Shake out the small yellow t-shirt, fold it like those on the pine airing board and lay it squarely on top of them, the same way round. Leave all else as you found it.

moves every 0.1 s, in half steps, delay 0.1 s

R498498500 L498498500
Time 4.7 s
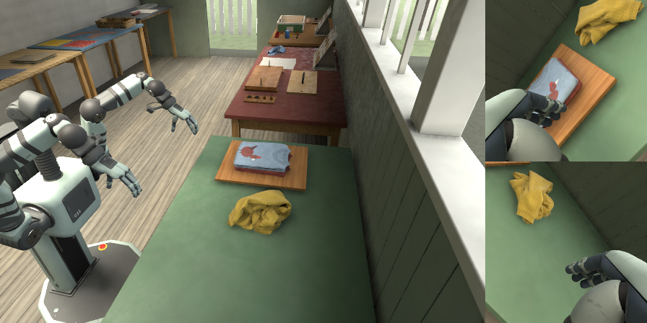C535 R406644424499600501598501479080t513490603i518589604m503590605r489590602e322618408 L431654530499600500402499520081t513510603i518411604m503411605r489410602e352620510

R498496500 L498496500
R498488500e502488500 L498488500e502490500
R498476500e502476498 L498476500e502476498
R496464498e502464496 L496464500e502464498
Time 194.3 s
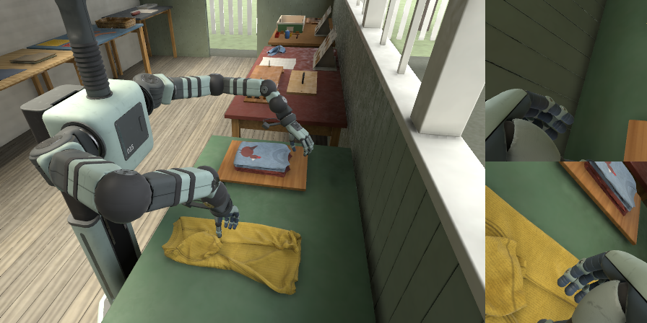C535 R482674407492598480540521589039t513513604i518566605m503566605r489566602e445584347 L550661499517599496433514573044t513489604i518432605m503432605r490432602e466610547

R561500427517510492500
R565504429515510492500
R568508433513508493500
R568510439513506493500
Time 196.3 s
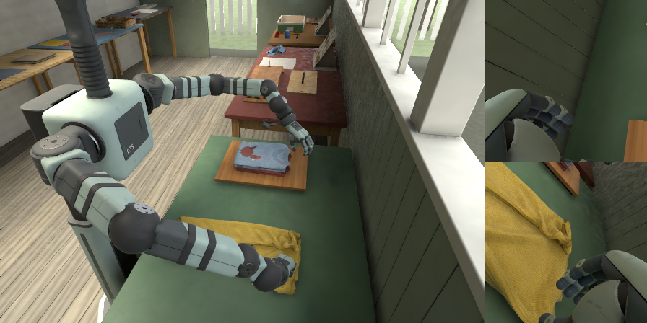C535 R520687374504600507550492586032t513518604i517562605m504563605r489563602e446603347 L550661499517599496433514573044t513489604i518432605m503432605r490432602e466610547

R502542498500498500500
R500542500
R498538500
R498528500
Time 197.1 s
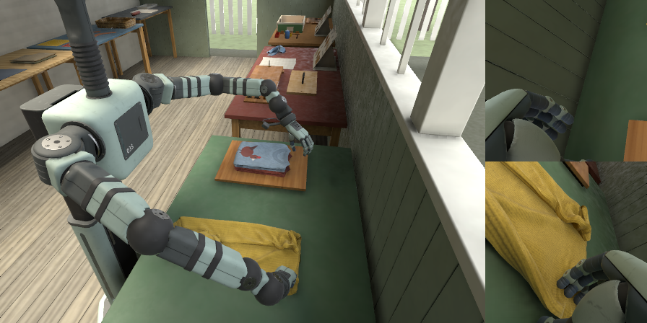C535 R521699374504600507549492587034t513516604i518563605m504563605r489563602e450614354 L550660499517598496433514573044t513489604i518432605m503432605r490432602e465610547

Rt499501500i500499500m500498500r500498500
Rt499504500i500496500m500495500r500495500
Rr500494500
Ri500496500m500495500r500494500
Rt500504500i500496500m500495500r500494500
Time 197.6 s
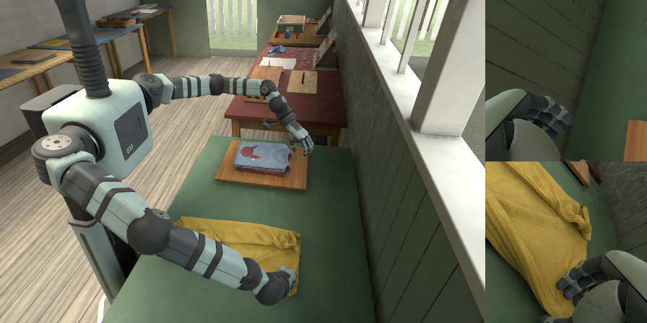C535 R521699374504600507550492587029t513517604i518560605m504559605r489559602e450614354 L550660499517598496433514573044t513489604i518432605m503432605r490432602e466610547

Ri500496500m500495500r500494500
Rt500504500i500496500m500495500r500494500
Rt499505500i500496500m500495500r500494500
Ri500495500m500495500r500494500
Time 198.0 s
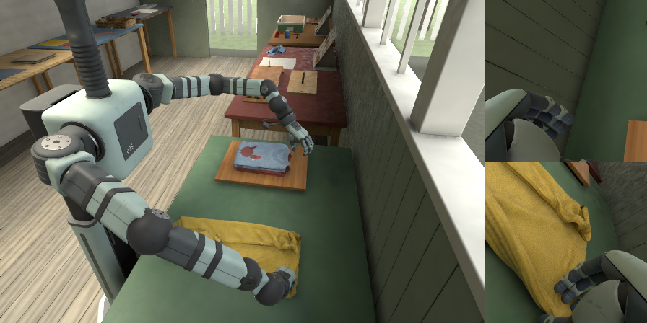C535 R521699374504600507550492586024t513518604i518555605m504553605r489552602e450614354 L550660499517598496433514573044t513489604i518432605m503432605r490432602e466610547

Rt499506500i500495500m500495500r500494500
Rt500506500i500495500m500494500r500494500
Rt500507500i500495500m500494500r500494500
Rt500507500i500495500m500494500r500494499
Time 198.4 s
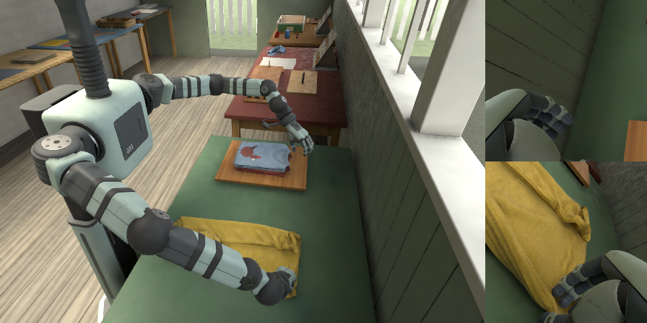C535 R521699374504600507550492587015t513521605i518550605m504548606r489545603e450614354 L550660499517598496433514573044t513489604i518432605m503432605r490432602e466610547

Rt500507500i500495500m500494500r500495499
Rt500508499i500495500m500494499
R496504500502500500500t500509499i500494499m500495499
Rt500509499i500494498
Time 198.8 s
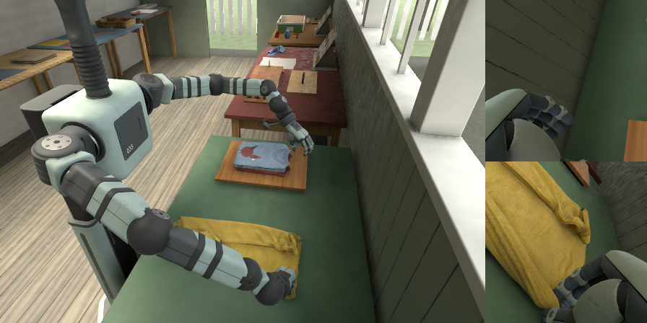C535 R521699374504600507549492587004t513526605i518545606m503541606r489539602e450614354 L550660499517598496433514573044t513489604i518432605m503432605r490432602e466610547

R494504501
Rt500505499i500499500m500498499
Rt502519493i499492497m501494497
Rt504531485i498484492m501490494
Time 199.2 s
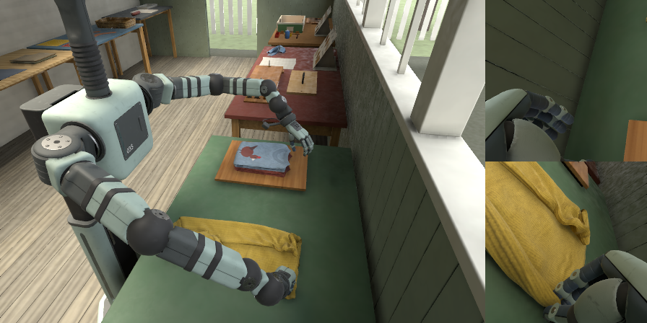C535 R521699374505600507549491587000t512528606i518542605m503540606r489538602e450614354 L550660499517598496433514573044t513489604i518432605m503432605r490432602e466610547

Rt506539477i497478488m502487492
L498498498
hold
hold
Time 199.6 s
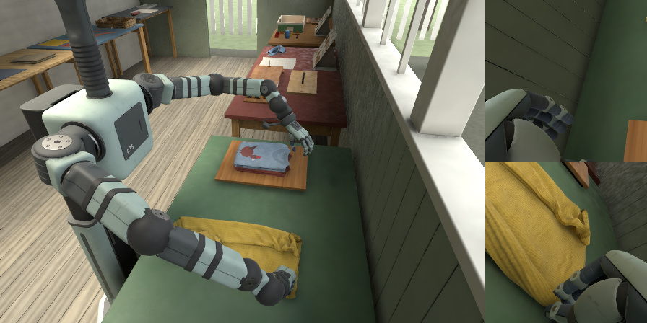C535 R521699374505600508549491587000t512530605i518542605m503540606r489538602e450614354 L550661499517599496433514573044t513489604i518432605m503432605r490432602e466610547

Rt506538478
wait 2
L492504483500498500500t500498500i500501500m500501500r500502500
L484508465500496502500t500492500i500504500m500502500
L481512454500494502500t500499500i500501500
L479512448500492502500i500501500
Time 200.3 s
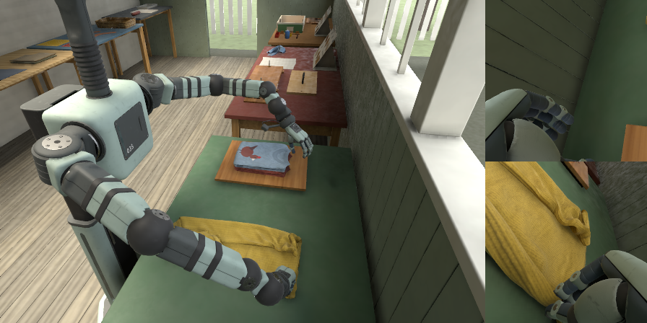C535 R521699375505600508549491587000t512531605i518542605m502540606r489538602e449614354 L548662495516599496432514572041t513487604i518433605m503433605r490433602e466611547

L476516442498492502500
L475518436498490502500
L475518430500490504500e515524472
L472520424500490504500e519526466
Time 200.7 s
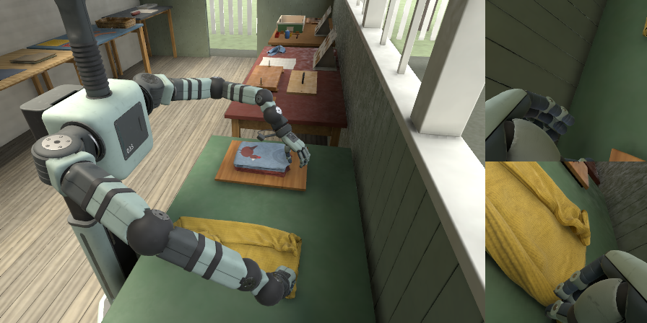C535 R521699374505600508549491587000t512531605i518542605m502540606r489538602e449614354 L544665483515599497427513567040t512487604i518434605m503434605r490434602e467613544

L472522420498488504500e520528460
L472522418498488504500
L471522414498488504500
L469522413500488504500
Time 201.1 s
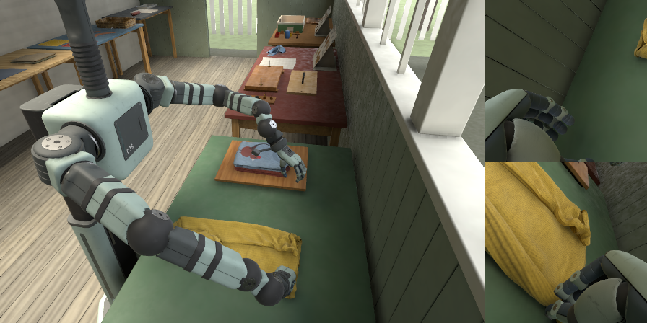C535 R521699374505600508549491587000t512531605i518542605m502540606r489538602e449614354 L538670467511599497421511561040t512487604i518434605m503434605r490434602e471619536

L471522411500486504500e525526431
L473524410498486504500e523526425
L470522407498486504500e520524416
L470518403500486504500e519520406
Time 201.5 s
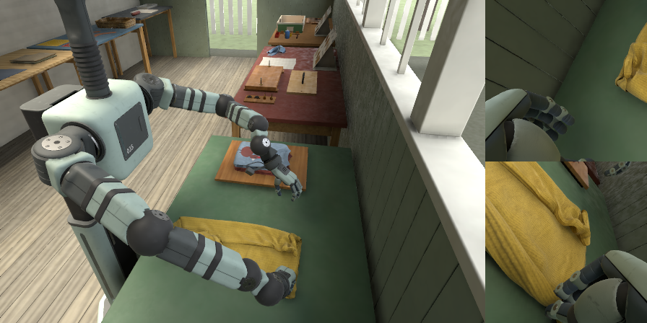C535 R521699374505600508549491587000t512531605i518542605m502540606r489538602e449614354 L532676447508600498415508552040t512487604i518434605m503434605r490434602e476624522

L472516400501486506500e514518400
L474514404500486504500e508512401
L475516416500486504500e499512408
L479520432500486504500
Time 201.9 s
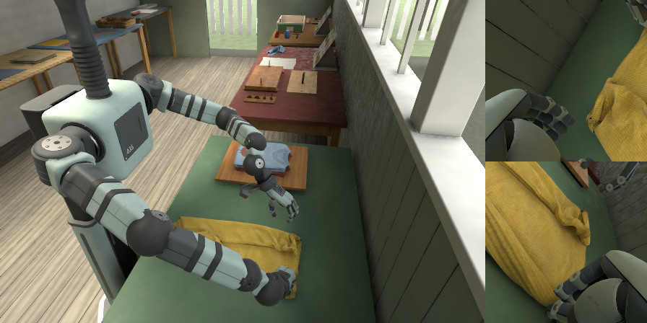C535 R521699374505600508549491587000t512531605i518542605m502540606r489538602e449614354 L526680426505600499410505543040t512487604i518434605m503434605r490434602e479628502

L485524449500488504500
L490528465500490502500
L494536477500492502500
L494546484500492500500
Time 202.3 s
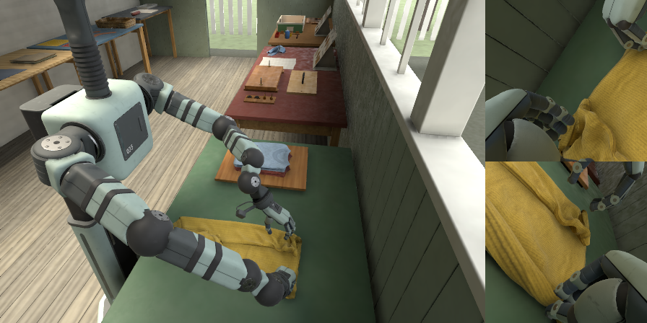C535 R521699374505600508549491587000t512531605i518542605m502540606r489538602e449614354 L523685414502600500406502534040t512487604i518434605m503434605r490434602e477629488

L495550492498494500500
L498546496498494500500
L498526498
L498508500
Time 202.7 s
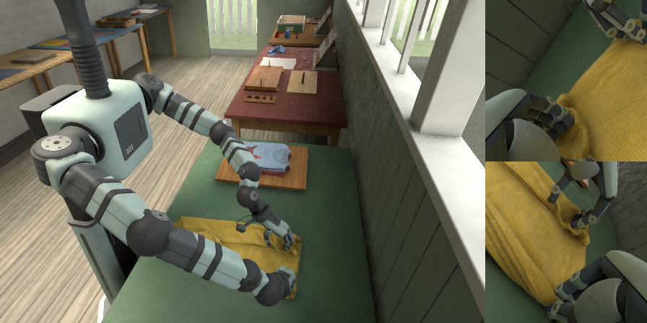C535 R521699374505600508549491587000t512531605i518542605m502540606r489538602e449614354 L523696411501600500404501529040t512487604i518434605m503434605r490434602e475632484

hold
hold
hold
L498502502
L498506502
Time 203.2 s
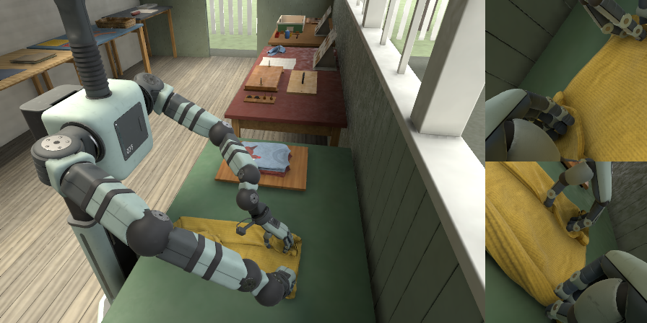C535 R521699374505600508549491587000t512531605i518542605m502540606r489538602e449614354 L523697411501600500404502529040t512487604i518434605m503434605r490434602e475632484

L501506506
L501502510
L504500516
L504500518500498500500e499506512
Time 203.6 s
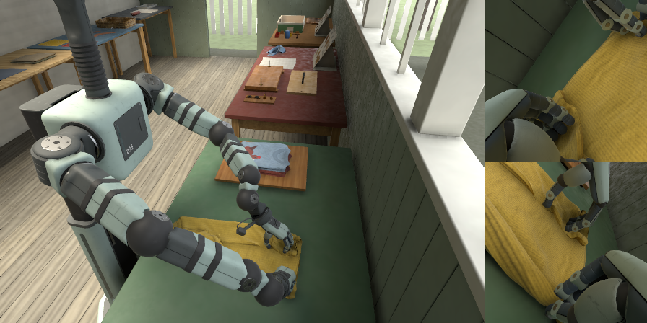C535 R521699374505600508549491587000t512531605i518542605m502540606r489538602e449614354 L523698412502600499404502529040t513487604i518434605m503434605r490434602e475632485

L504500520
L504502522
L506500523t500499500
L507500525500498500500
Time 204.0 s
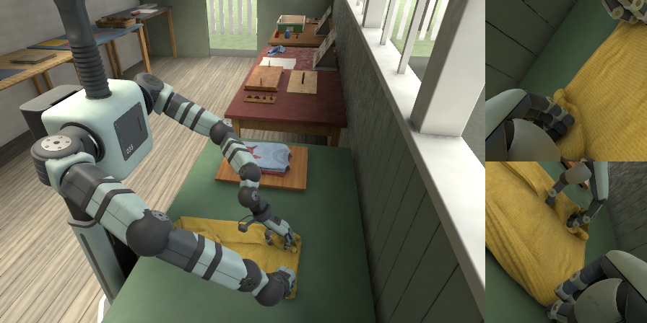C535 R521699374505600508549491587000t512531605i518542605m502540606r489538602e449614354 L524698416502600499404502528040t513487604i518434605m503434605r490434602e475633488

L507500525m501500500
L507500525500498500500t499500500
L506500523
L504502522
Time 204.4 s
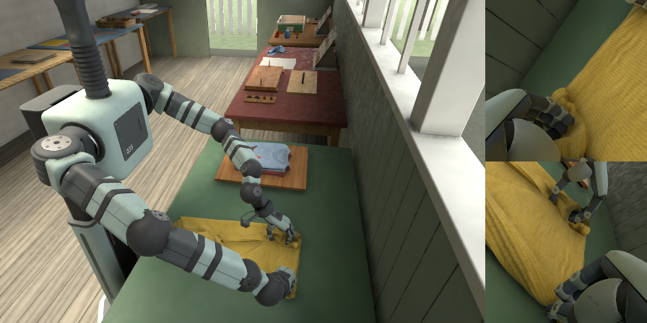C535 R521699374505600508549491587000t512531605i518542605m502540606r489538602e449614354 L526698421502600499404502527040t513487604i518434605m504434605r490434602e476633492

L504500522500498500500m499500500
L504500520
L504502516
L503500512
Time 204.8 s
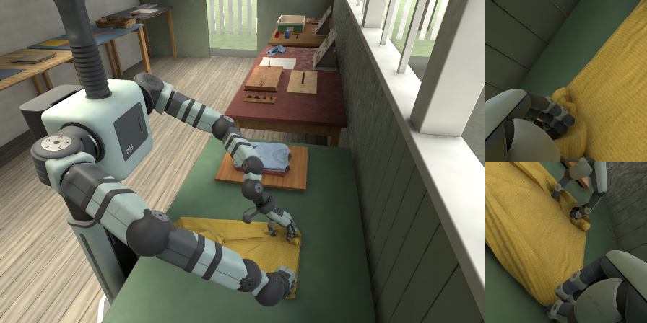C535 R521699374505600508549491587000t512531605i518542605m502540606r489538602e449614354 L527698425502600499403502526040t513487604i518434605m504435605r490434602e477633496

L501500508
hold
hold
hold
L500480502e500500500
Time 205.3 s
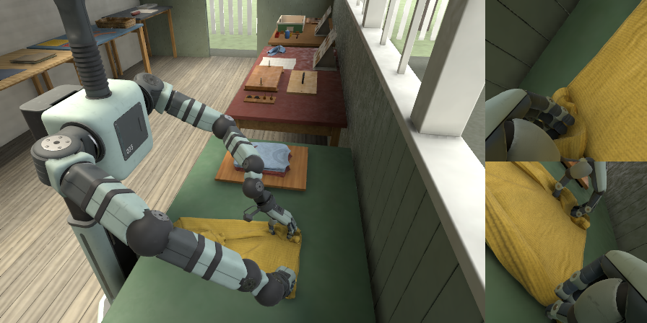C535 R521699374505600508549491587000t512531605i518542605m502540606r489538602e449614354 L527698426502600499403502526040t513487604i518434605m503435605r490434602e477632497

L498458502500502498500m500499500e502494504
L498446502500504498500e507488505
R496502500 L498442500500504498500
R496496502494500503500 L496446500500506498500
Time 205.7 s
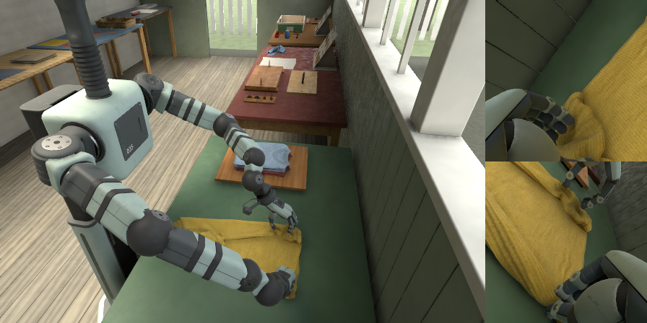C535 R521699374505600508549491587000t512531605i518542605m502540606r489538602e449614354 L527689427503600500404503528040t512487604i518434605m503434605r490434602e477631498

R497490508486500503500 L494452505500506498500m500501500
R499484514482500504500 L494458519500508498500
R500478516480500504500 L495462535500512496500
R500476520480498504500 L495466553500514496500e498492557
